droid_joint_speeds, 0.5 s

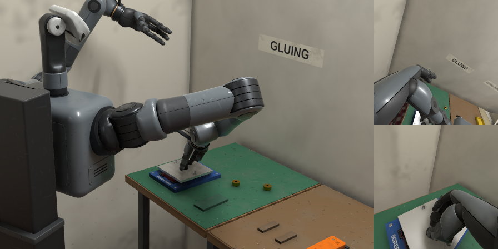R joints 97 82 -119 113 -98 13 -126, 514 -141 55, -5 40 -92, 99 16 1, 41, tips 17 18 123, 26 75 124, 6 76 124, -13 41 63. L joints 65 37 -8 103 81 -87 89, 580 21 476, -21 -90 -39, -95 10 29, 96, tips 17 13 122, 29 -106 123, 6 -107 125, -18 -107 121. Torso joints 633. Camera -1000 -973 866, 82 45 -36, 49 -87 3

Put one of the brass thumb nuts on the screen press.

[0.07, 0.11, 0.02, 0.04, 0.22, 0.09, -0.24, 0.57, 0.000, 0.000, 0.000, 0.000, 0.000, 0.000, 0.000, 0.000, 0.000, 0.000, -0.001, 0.003, 0.00, 0.00, 0.00, 0.00, 0.00, 0.00, 0.00, 0.00, 0.000, 0.000, 0.000, 0.000, 0.000, 0.000, 0.000, 0.000, 0.000, 0.000, 0.000, 0.000, 0.000]
